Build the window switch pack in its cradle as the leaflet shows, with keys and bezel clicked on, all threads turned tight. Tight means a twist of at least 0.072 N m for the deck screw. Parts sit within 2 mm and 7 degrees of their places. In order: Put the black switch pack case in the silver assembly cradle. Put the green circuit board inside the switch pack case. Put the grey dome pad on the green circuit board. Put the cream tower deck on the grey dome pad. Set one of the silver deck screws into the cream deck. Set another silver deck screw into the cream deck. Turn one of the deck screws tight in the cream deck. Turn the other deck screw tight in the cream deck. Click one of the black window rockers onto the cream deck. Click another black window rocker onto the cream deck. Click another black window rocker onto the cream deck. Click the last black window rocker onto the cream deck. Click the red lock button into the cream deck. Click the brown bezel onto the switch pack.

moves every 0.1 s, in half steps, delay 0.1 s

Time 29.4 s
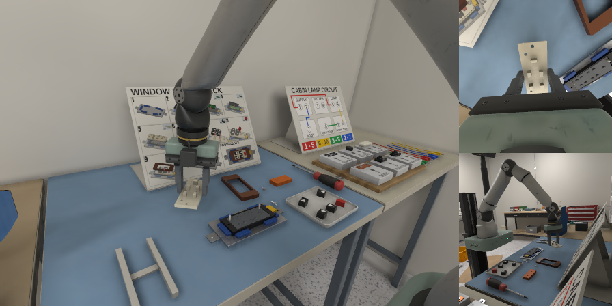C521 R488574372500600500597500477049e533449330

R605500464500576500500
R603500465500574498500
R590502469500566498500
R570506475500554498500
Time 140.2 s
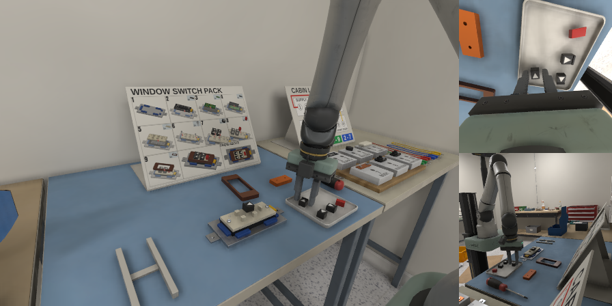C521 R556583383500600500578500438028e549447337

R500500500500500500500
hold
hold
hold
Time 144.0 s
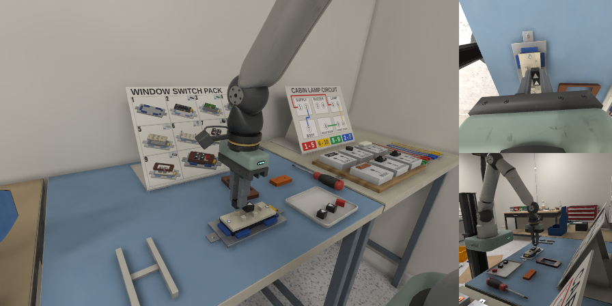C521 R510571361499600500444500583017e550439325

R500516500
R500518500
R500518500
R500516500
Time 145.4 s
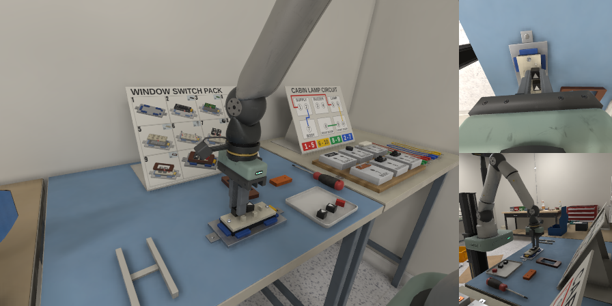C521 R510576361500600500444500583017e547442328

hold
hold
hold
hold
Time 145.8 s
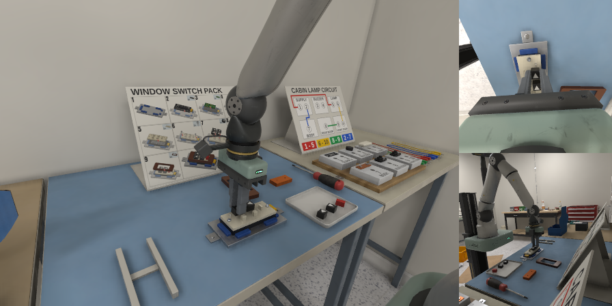C521 R510576361500600500444500583017e548441328

hold
R500502500
R500504500
R500504500
R500502500500500500510
R500500500500500500507
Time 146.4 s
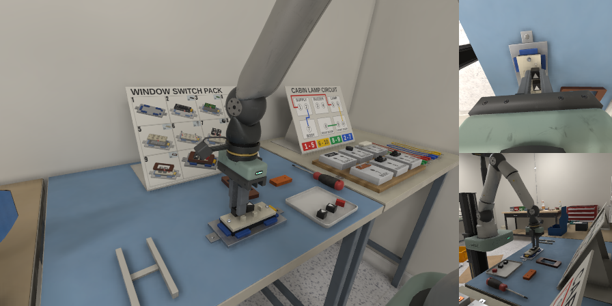C521 R510576361500600500444500583026e547442328

hold
hold
R500498500
R500482500
R502468500
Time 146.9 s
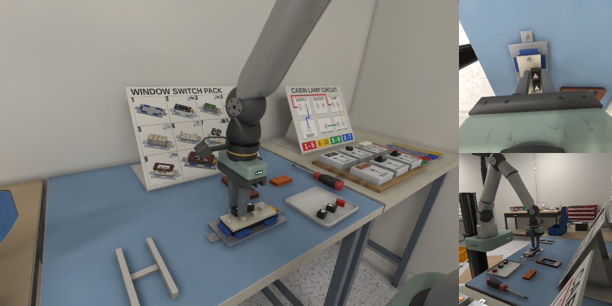C521 R510576361500600500444500583024e548441327

R511470504500498500500
R525480507500496500508
R550490514500496500500
R573498521500494500500
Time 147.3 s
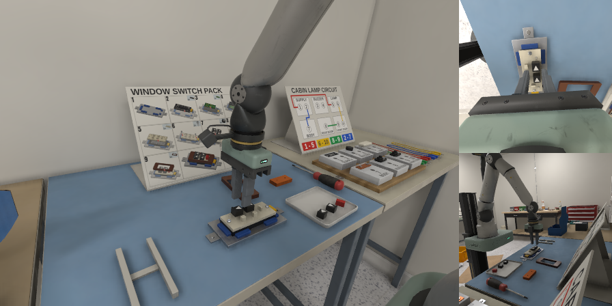C521 R516570362500600500442500582032e554438324

R595500527500492500500
R610500532500490500500
R618500532500488500500
R618500533500488498500
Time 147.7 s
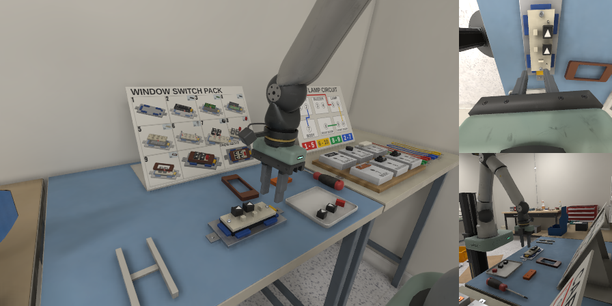C521 R536570368500600500437500578032e565436325

R616500533500490498500
R614502533500490500500
R600510528500490500500
R583518523500492498500
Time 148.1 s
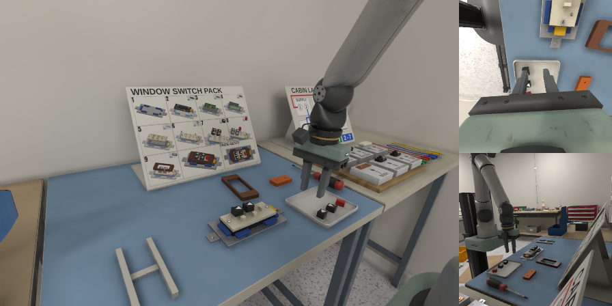C521 R561570375500600500431500573032e577437326

R558528516
R535534511500498500500
R515528505
R506518501
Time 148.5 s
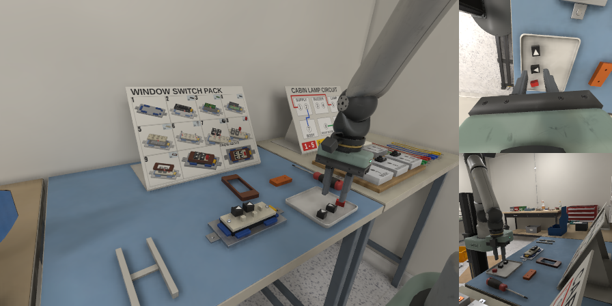C521 R572576378500600500429500570032e582441332

R500510500
R498504500
hold
hold
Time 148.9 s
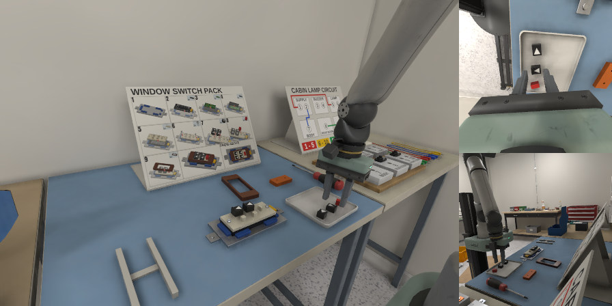C521 R573578378500600500429500570032e582441333

hold
R498504500500498500500
R498508502
R498514502
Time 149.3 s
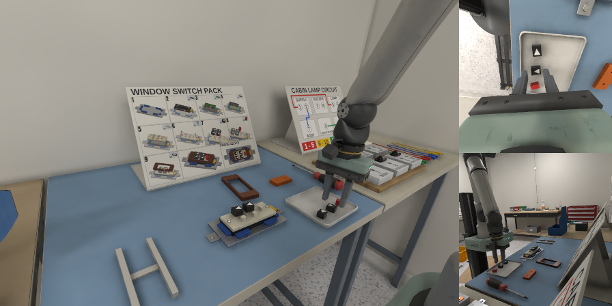C521 R572579378500600500428500570032e582442334

R500518500
R500516500
R500510500
R500506500
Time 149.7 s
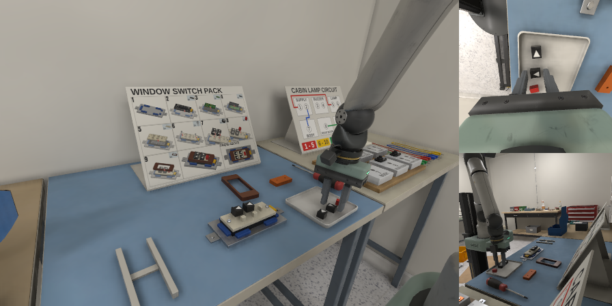C521 R572582378500600500428500570032e581444337

hold
hold
R500500500500500500468
hold
hold
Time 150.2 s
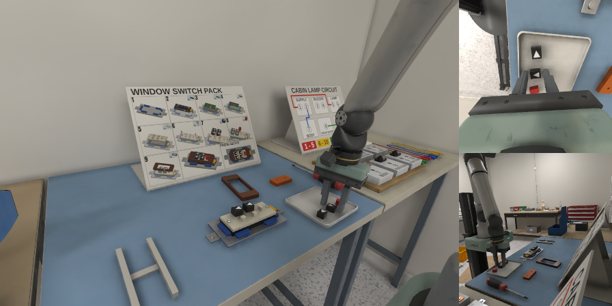C521 R572583378500600500428500570021e581444337

hold
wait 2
R500472500
R498444500
R489438494500508500500
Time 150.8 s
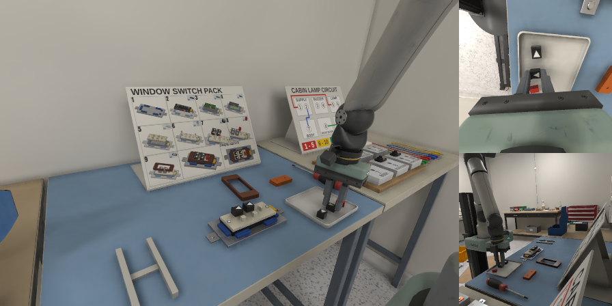C521 R572579378500600500428500570021e582441332

R474448489500522500500
R449470480500544500500
R428490473500562500500
R411500468498578500500
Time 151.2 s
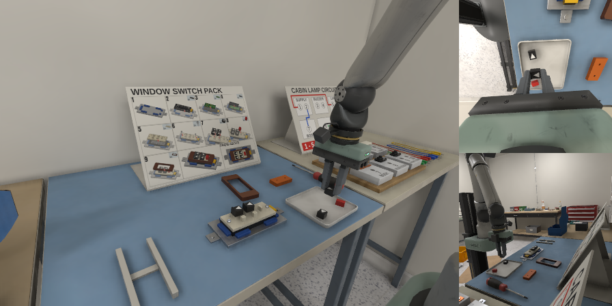C521 R562569374500600501453500588021e574436324

R400502462498588500500
R394500459500592500500
R394500459500592500500
R396500459500592500500
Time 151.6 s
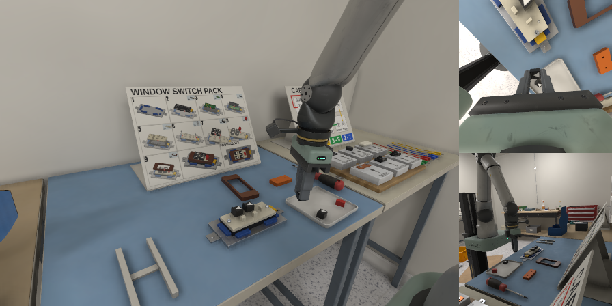C521 R539570365500600500520500598021e559435321

R398500461500590500500
R403502463500584500500
R419504468500572502500
R441504478500552502500
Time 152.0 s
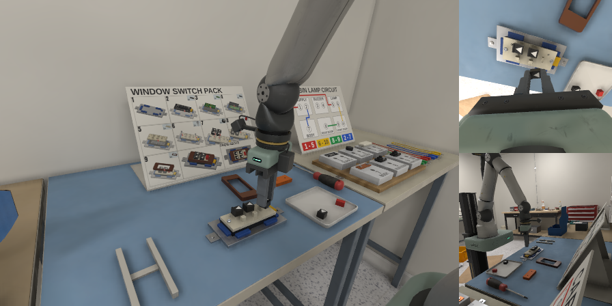C521 R520570358501600500569500572021e547436316

R464506487500532500500
R485506495500514500500
R496504499
hold
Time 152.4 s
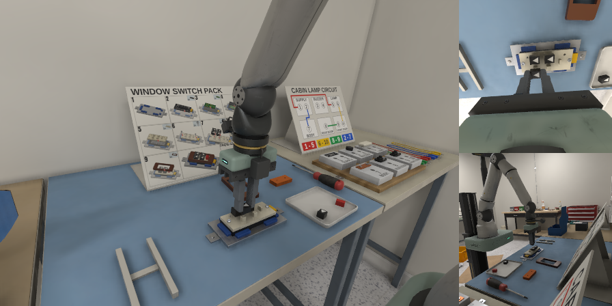C521 R513571356500600500583500556021e543437316

hold
R500500500500500500500
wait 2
R500504500
R498510500500502500500
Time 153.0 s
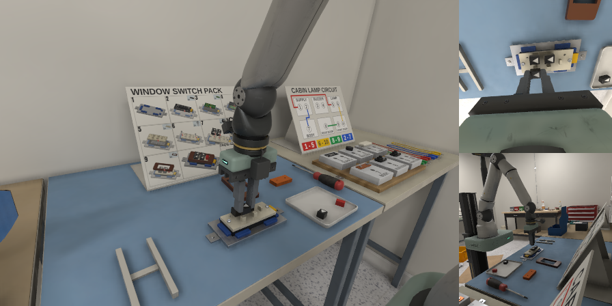C521 R513571356500600500583500556021e543437316

R498516500
R500518500
R502518500
R500516500
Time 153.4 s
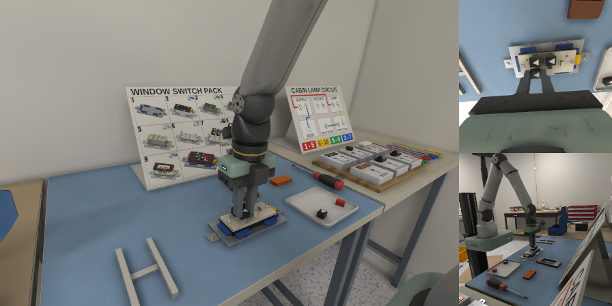C521 R513575356500600500583500556021e541439318

R500518498
R500516500
R500516498
R500518498
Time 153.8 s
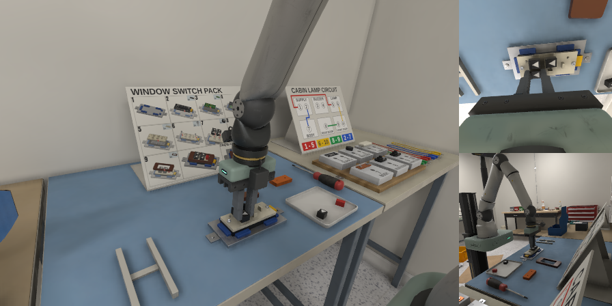C521 R513576356500600500583500556021e540439319

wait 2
R500512498
R500506498
R500500498
R500494498
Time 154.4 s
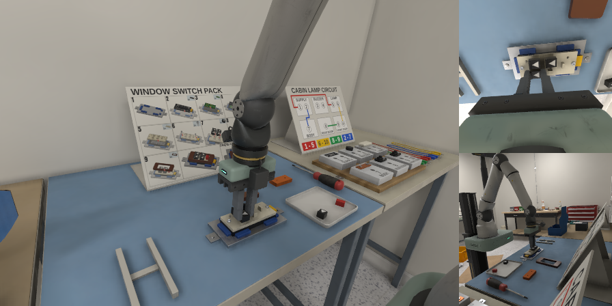C521 R513576356500600500583500556021e541439319

hold
hold
hold
hold
hold
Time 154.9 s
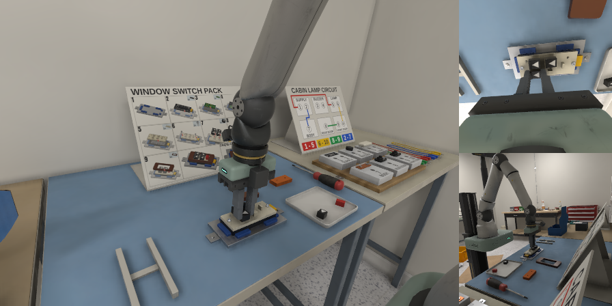C521 R513576356500600500583500556021e541439319

R500502500
R500504500
hold
R500500500500500500510
R500500500500500500507
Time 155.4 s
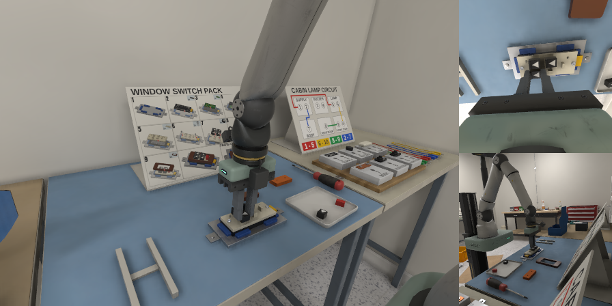C521 R513576356500600500583500556031e540439319

R500498500
R500482500
R502466500
R512468502500498500500
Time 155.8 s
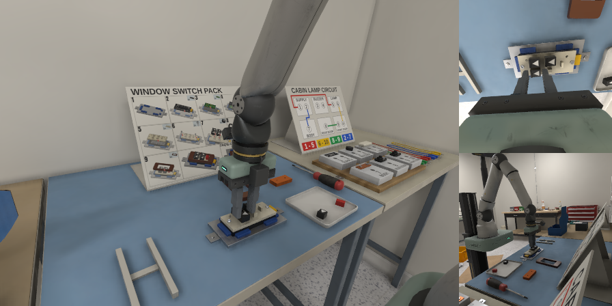C521 R514571356500600500583500556028e543438317

R525480507500496500504
R550492516500494500500
R577498523500492500500
R598500532500488500500
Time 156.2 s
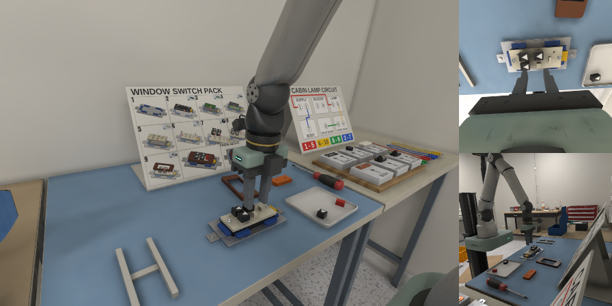C521 R527570360500600500580500560032e549435316

R611500536500486500500
R617500535500486500500
R615502535500488500500
R602508530500488500500
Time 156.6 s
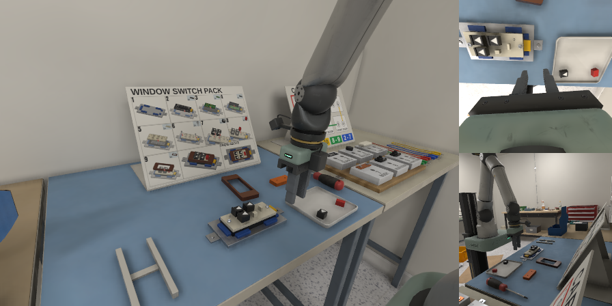C521 R552570367499600500573501568032e561435320

R584518527500490498500
R560530518500492498500
R537536511
R517530505
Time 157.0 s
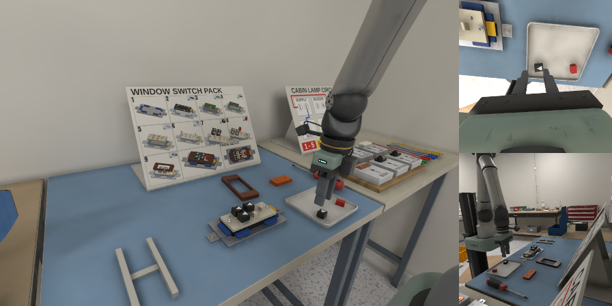C521 R563576371500600499570501572032e566438327

R504518503
R498508500
hold
hold
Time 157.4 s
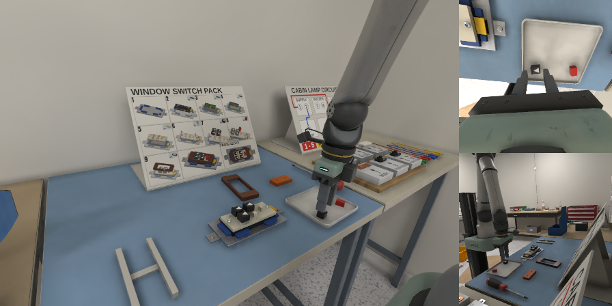C521 R564578371500600500570500572032e566439330

R500500500
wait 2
R500504502
R500510502500498500500
R500516502
R500518500
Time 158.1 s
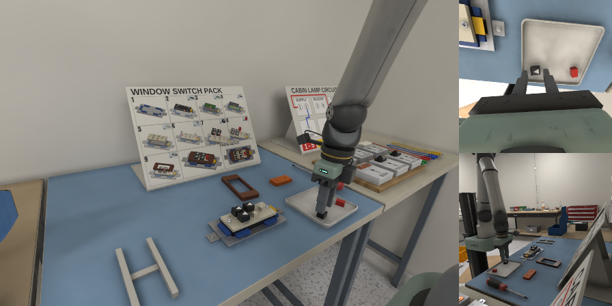C521 R564581371500600500569500572032e566440332

R500516500
R498512500
hold
R500500500
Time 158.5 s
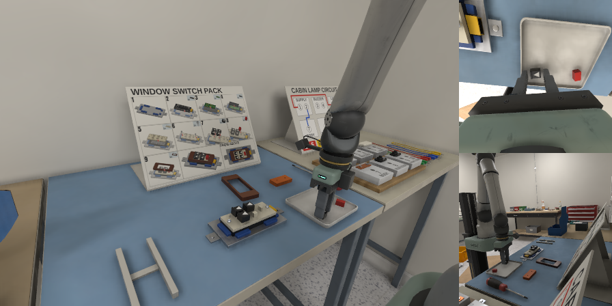C521 R563583371500600500569500572032e566442334

R502500500502500500468
hold
hold
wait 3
R498476500
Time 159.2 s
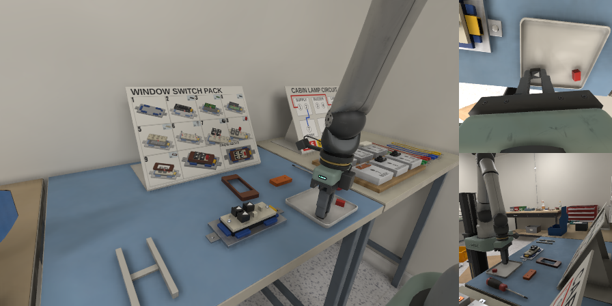C521 R564583371500600501569500572021e566442334

R498452500
R493440496500502500500
R481444494
R459466490498506500500
